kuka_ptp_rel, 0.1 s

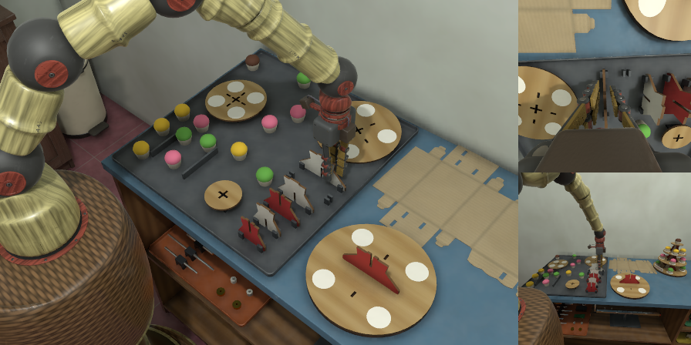R joints 25 36 26 79 0 40 64, 615 -273 854, -1 1 -100, -100 -1 1, 22. Torso joints 248. Base. Camera -144 -846 1899, 45 50 -74, 68 -73 -7

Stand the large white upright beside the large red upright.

PTP_REL {A1 0.00, A2 0.13, A3 -0.01, A4 -0.12, A5 0.00, A6 0.00, A7 0.00}
